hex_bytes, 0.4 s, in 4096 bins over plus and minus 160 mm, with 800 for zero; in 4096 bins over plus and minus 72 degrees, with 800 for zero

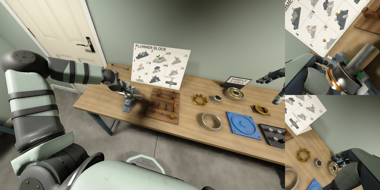R 442 253 220, 0 100 0, 25 0 97, 81, tips 13 -10 103, 18 89 104, 3 90 105, -11 90 102. L -100 520 428, 1 100 -1, -25 0 -97, 45, tips 12 0 104, 13 -77 105, 5 -38 53, -8 -37 47. Base. Head 14 52. Camera 597, 0 79 62, 100 0 0

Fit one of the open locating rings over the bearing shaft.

8008008008008008000008008008008008008008008008008008008007FD8028608008008006DB7F28987F480177D7F7800800800800800800800800800800800
